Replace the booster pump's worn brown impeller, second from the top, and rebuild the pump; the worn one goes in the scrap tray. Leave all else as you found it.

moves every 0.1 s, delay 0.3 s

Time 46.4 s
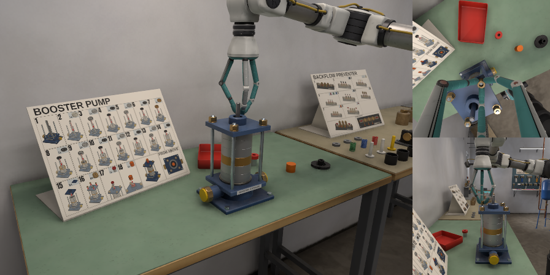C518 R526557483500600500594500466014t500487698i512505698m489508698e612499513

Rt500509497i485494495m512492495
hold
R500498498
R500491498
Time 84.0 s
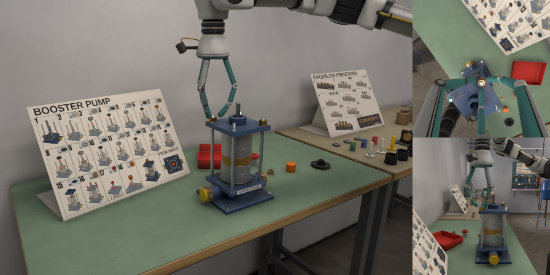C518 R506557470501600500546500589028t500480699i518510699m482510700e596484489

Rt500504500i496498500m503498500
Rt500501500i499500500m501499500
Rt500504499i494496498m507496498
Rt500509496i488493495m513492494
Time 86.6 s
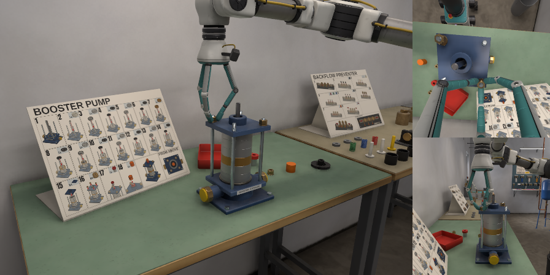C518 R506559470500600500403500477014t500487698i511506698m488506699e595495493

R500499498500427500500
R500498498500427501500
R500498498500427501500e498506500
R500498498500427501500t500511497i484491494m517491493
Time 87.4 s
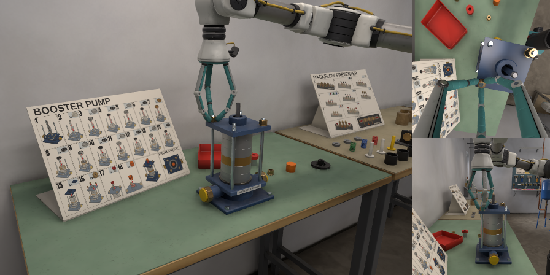C518 R506559470500600499535499406014t500487698i512507698m489507699e594500494

R500499498500427500500t500510497i485491494m516492494e499504499
R500499499500433500500t500507498i490494496m510495496
R500499499500463500500t500502499i497498499m504498499
R500499499500499500500t500499500i501500500m499500500
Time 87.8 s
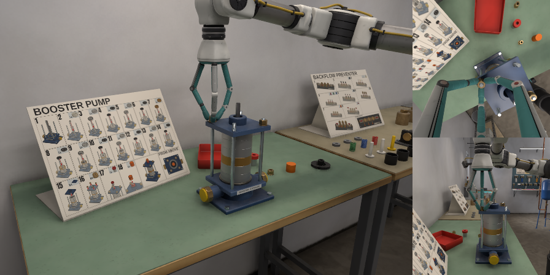C518 R506559470500600500593500465014t500487698i512507698m488507699e594501494

R500499498500535500500t500499500i501500500e500498499
R500499498500556500500t500498500i502501500m499501500
R500499499500567500500t500498500m498501500
R500499499500570500500t500498500e502494500
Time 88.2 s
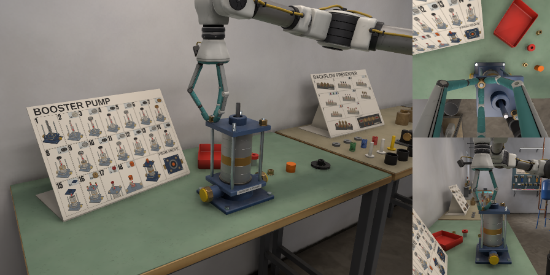C518 R506559470500600500600500500017t500486698i513507699m487508699e594502494

R500499499500571500500
R501499499500571500500
R501499498500571500500
R501499499500571500500t500499500i501501500m499501500e499496499
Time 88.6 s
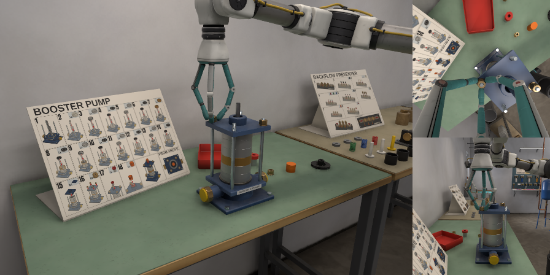C518 R506559470500600500573500431022t500483699i516508699m485509699e594501494

R500499499500572499500t500498501m498501500
R500499499500572499500
R500499498500572500500i501501501e500494498
R500499499500571500500t500499500
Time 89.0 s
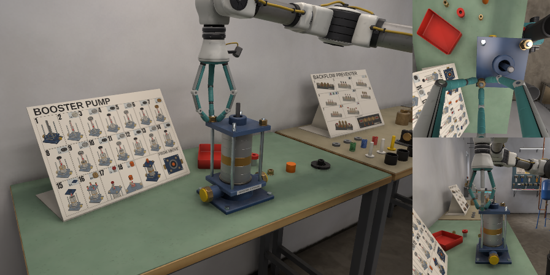C518 R506559470500600500499500400023t500483699i516509699m484509699e594499494

R501499499500571500500
R501500499500571500500
R501500499500572500500
R501499499500572500500
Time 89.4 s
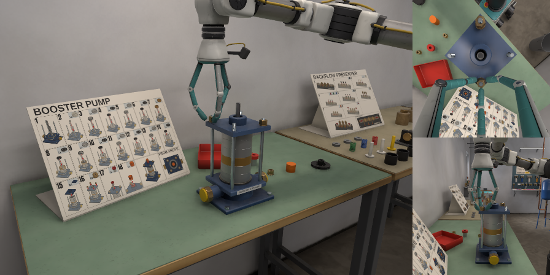C518 R506559470500600500425500434026t500481699i517510700m483510699e595497493

R501499498500571500500
R500499499500571500500
R500499499500571500500e502483495
R500499499500572500500
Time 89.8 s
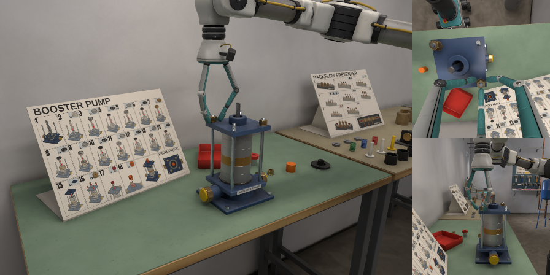C518 R506559470500600500401500511027t500480699i517510700m483510699e595496494

R501498499500572500500e501480494
R501498499500572500500
R500498499500571500500
R501499499500569500500t500502500i497498500m502499500e500489495
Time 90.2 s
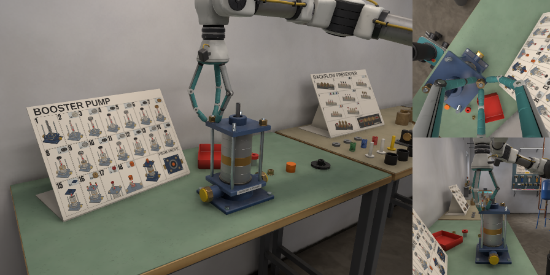C518 R506559470500600500441500581027t500480699i517510700m483510699e595492493

R500500499500557500500t500505500i495497500m504498500
R501499499500542500500
R501499498500524500500t500505500i496498500m504498500
Rt500502499i496498498m503498499
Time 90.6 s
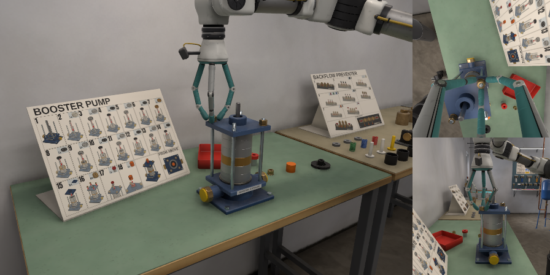C518 R506559470500600500519500598024t500481699i516509700m484509699e596488491

Rt500507497i488493495m510493496
Rt500513495i482490492m517489493
Rt500513495i481489492m518489492
Rm518489492
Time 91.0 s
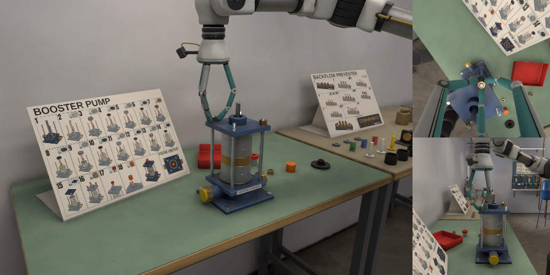C518 R506559470500600500546500589017t500486699i512507700m487508699e596486490

Rt500513496i481489492m518489492
Ri480489492
Rt500513495i480489491m519488491
R501497499
Rt500514495i479488491m520488491
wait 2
R501498499500485500500
R501497499500468500500
R501497498500449500500e498510502
R501498499500437500500
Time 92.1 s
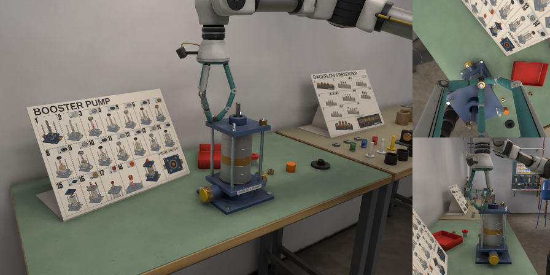C518 R506559470500600500546500589014t500487698i511506699m488507699e596486491

R501497499500431500500e499510502
R501497499500428500500
R501497499500427500500
R501498499500427500500m522489491e498509501
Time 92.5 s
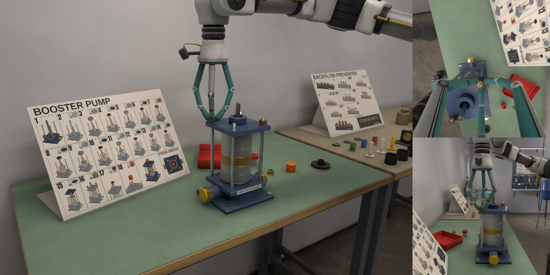C518 R506559470500600500499500600014t500487698i511507699m488507699e596489492

R501497499500427500500
R501497499500427500500
R500498499500427500500
R500497499500427500500e498509500
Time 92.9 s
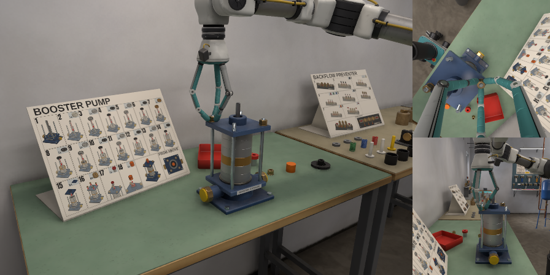C518 R506559470500600500425500566014t500487698i511506699m488506699e595492493

R500498499500427500500
R500497499500427500500e500505500
R500498499500427500500
R500498499500427500500
